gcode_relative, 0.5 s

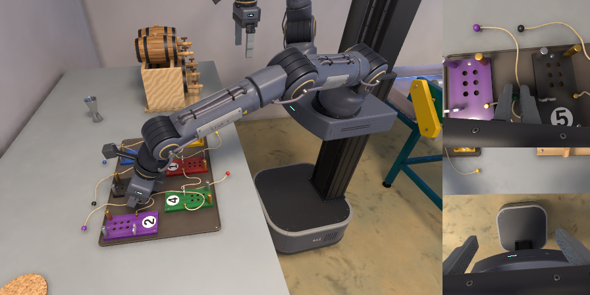R 376 28 1103, 0 0 -100, 0 -100 0, 110. L 759 387 877, 45 -12 -88, -26 -97 0, 10. Camera 631 845 1391, -16 -75 -64, -98 22 -1

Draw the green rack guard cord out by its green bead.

T1 G91 G1 X-0.3 Y0.1 Z0.1
T2 G91 G1 X-40.0 Y13.3 Z82.6 A1.6 B5.2 C-0.4 S0.0
